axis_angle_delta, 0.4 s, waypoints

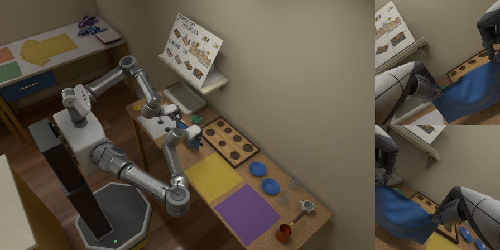R 566 -289 173, 34 7 -94, 94 1 34, 0, tips 18 45 135, 17 59 137, 7 48 68, -11 47 60. L 567 -113 173, 34 -8 -94, -94 1 -34, 0, tips 18 -48 134, 17 -62 135, 7 -49 68, -11 -47 60. Base. Camera -70 -1057 1360, 40 54 -74, 79 -61 -1

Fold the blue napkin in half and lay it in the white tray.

right position: 0.0 0.0 0.0; thumb: 0.2 1.3 -0.4; index: 0.3 -1.6 -0.5; middle: 0.0 0.0 0.0; ring: 0.0 0.0 0.0
left position: 0.0 0.0 0.0; thumb: 0.1 -1.3 -0.5; index: 0.3 1.5 -0.5; middle: 0.0 0.0 0.0; ring: 0.0 0.0 0.0
base: -0.1 0.0 0.0
